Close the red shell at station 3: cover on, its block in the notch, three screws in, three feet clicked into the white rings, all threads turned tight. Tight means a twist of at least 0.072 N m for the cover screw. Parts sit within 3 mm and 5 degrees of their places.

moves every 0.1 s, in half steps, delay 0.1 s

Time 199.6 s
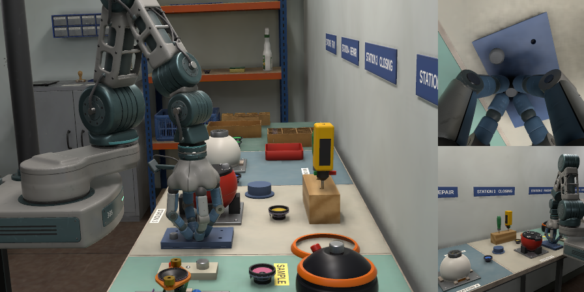C512 R482610556500600500593500536014t500484658i517500658m500517658r483500658e451483578

Rt500507496i489500494m500489494r510500494
Rt500508496i488500493m500487493r512500494
R500494500i488500494m500488494
R500484500
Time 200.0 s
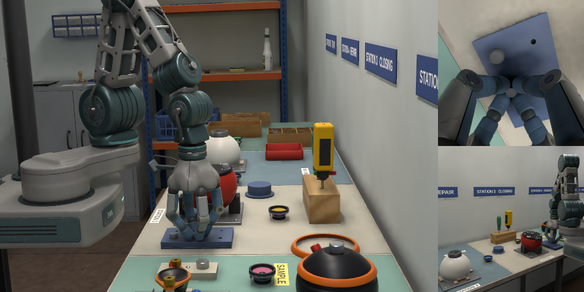C512 R482609556500600500593500535012t500485657i516500657m500516657r484500657e450483578

R500470502
R499456504
R498444516
R498436532
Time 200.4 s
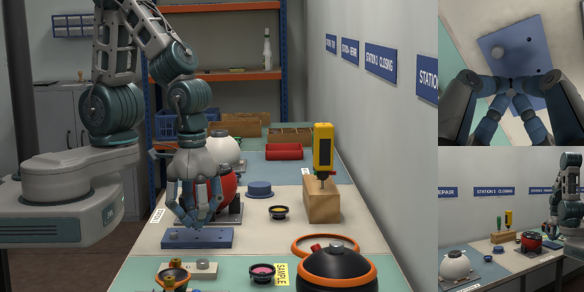C512 R482600558500600500594500535012t500485657i516500657m500516657r484500657e442481585

R495434550
R494434564
R494436574
R494440580
